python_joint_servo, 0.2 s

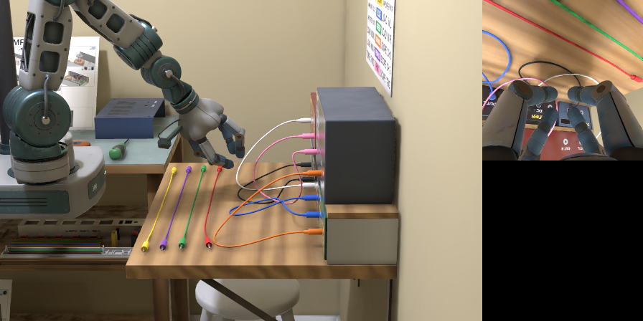R joints 75 -106 5 136 1 2 -44, 473 51 93, 53 29 -80, 15 89 42, 28, tips 0 -24 157, 23 0 158, 0 24 157, -23 0 158. Torso joints 552. Base. Camera 567 -1697 604, -4 96 -29, 100 3 -2
arm.servo_j([1.304, -1.842, 0.090, 2.366, 0.023, 0.040, -0.763])
arm.gripper.move(0.028)
arm.move_thumb(0.000, -0.024, 0.157)
arm.move_index(0.023, 0.000, 0.158)
arm.move_middle(0.000, 0.024, 0.157)
arm.move_ring(-0.023, 0.000, 0.158)
torso.move(0.552)
base.move(0.000, 0.000, 0.000)

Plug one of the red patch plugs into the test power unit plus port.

arm.servo_j([1.274, -1.780, 0.108, 2.344, -0.101, 0.050, -0.922])
arm.move_ring(-0.024, 0.000, 0.157)
